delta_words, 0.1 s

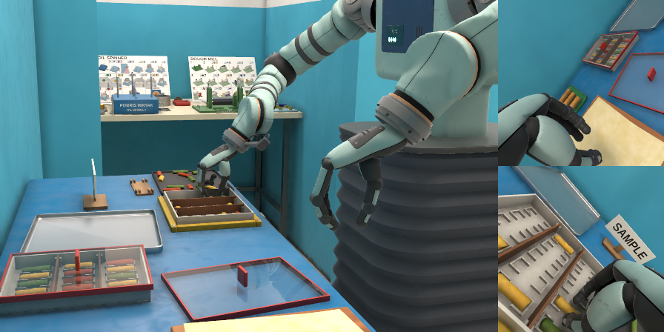R -74 343 1247, 0 100 -1, -97 -1 -25, 6, tips 12 26 104, 13 53 105, 5 37 61. L 118 203 646, 0 100 0, 100 0 9, 22, tips 13 -22 105, 17 -56 106, 3 -57 105. Base. Camera 1166, 0 22 98, 100 -2 0

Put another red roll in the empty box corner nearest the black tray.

R left 1 up 20 away 2 open 2t500499500i500501500m500500501 L right 0 open 1t500500500i500500500m500500500 B500500500
